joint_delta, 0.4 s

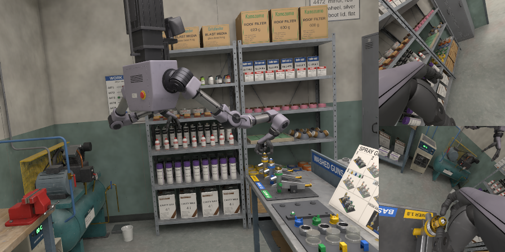R joints 41 16 51 44 -111 -116, 524 -346 141, 1 -2 -100, -38 93 -2, 13, tips 15 27 108, 23 65 109, 5 43 74, -11 40 66, -27 38 60. L joints -15 48 137 28 -76 34, 400 362 282, 0 0 -100, -100 0 0, 96, tips 15 12 123, 26 -105 124, 5 -106 125, -16 -106 122, -40 -102 103. Torso joints 654. Base. Camera -949 -1427 583, 64 76 -13, 76 -65 -8

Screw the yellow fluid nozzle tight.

R500500499500502501495t500504500i499497500m500500500r500501500l500500500 B500500500
